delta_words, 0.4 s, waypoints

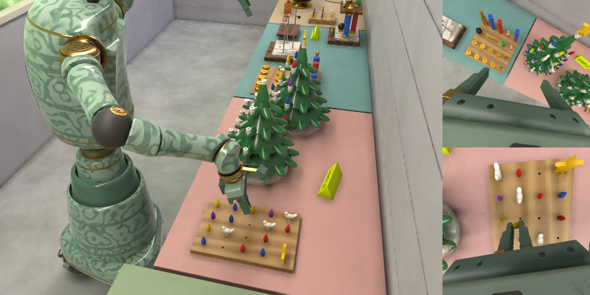R 68 826 845, 32 95 -1, -7 1 -100, 12. L 100 497 1592, 50 87 -1, 0 -1 -100, 110. Base. Camera 901, 0 59 81, 100 1 0

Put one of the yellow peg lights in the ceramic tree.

R left 69 up 30 away 133 ccw 2 close 6 L right 0 B500500500
